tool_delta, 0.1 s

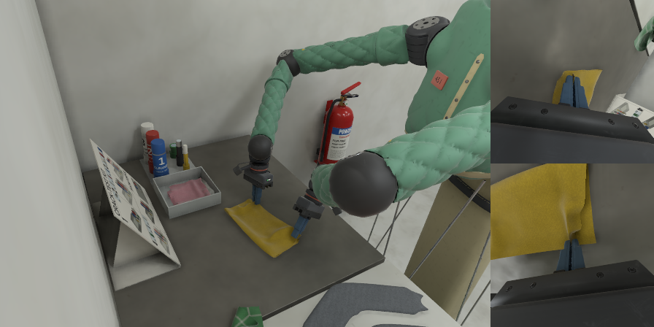R 69 815 1003, -2 98 -20, -62 14 77, 2. L 195 810 828, -41 80 -43, -64 -59 -49, 2. Base. Camera 838, 2 55 84, 100 -3 0

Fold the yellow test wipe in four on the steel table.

R500503499499501500515 L500501500500500500516 B500500500
